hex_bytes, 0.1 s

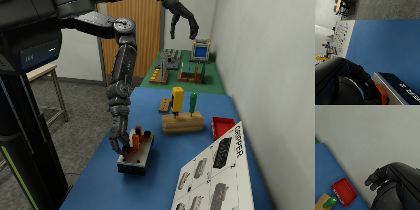R 98 130 726, 1 100 -1, 99 -1 13, 58, tips 12 4 105, 18 74 106, 3 75 106, -11 75 102, -23 77 91. L -99 462 470, 43 89 -16, 34 0 94, 21, tips 14 -24 104, 21 -58 105, 5 -58 105, -8 -34 48, -18 -34 44. Base. Camera 570, 1 51 86, 100 -3 0

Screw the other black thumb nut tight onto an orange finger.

8048058028008008004618008008008008008008008008008008008008008008008008008006C57FC593BA47FE8238078077ED8078007EC80680180780D7FE80D80E800800800
